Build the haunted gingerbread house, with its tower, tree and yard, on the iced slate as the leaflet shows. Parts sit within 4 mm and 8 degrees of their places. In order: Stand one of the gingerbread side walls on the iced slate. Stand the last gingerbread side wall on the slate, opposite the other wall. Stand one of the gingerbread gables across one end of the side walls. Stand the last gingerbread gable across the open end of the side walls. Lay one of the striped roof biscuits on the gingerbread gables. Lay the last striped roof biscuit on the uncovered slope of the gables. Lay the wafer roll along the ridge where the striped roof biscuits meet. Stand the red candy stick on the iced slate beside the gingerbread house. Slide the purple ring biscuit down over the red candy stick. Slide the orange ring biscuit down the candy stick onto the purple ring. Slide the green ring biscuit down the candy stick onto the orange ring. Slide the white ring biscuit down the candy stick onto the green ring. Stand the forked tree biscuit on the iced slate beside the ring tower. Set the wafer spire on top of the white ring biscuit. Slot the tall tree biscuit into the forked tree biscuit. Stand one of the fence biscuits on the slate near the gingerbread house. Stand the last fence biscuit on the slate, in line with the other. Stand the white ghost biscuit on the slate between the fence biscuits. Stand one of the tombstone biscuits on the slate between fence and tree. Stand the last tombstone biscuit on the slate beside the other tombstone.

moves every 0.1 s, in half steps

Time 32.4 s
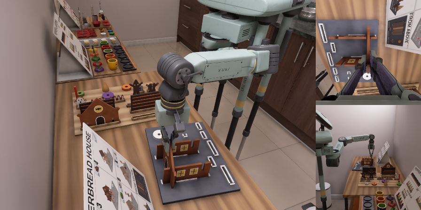C536 R515618367500600500402500479008e590570416

hold
hold
hold
hold
hold
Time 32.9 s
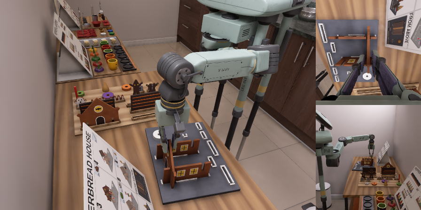C536 R515618367500600500402500479018e590570416

R500486500
R499466502
R494440505
R488426511
R479438517500506500500
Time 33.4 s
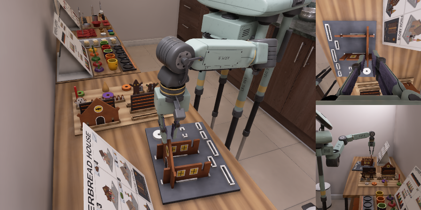C536 R513606368500600500402500479018e586565417

R471462524500514500500
R465480527500524500500
R463492528501532498500
R456498535501536498500
R447500541500536500503
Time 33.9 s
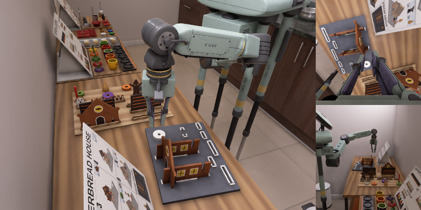C536 R504601375501600500400501503018e580562418

R442500545501536503500
R443502548502536501500
R444502546500534500500
R441500547500536500500
R441500547500536500500
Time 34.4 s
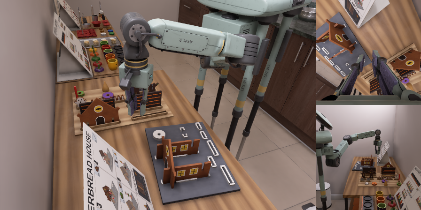C536 R488601388500600500407500536021e570563417

R441500547500536500500
R441500547500536500500
R444500546502536501500
R444500546501536503500
R442502545499536502500
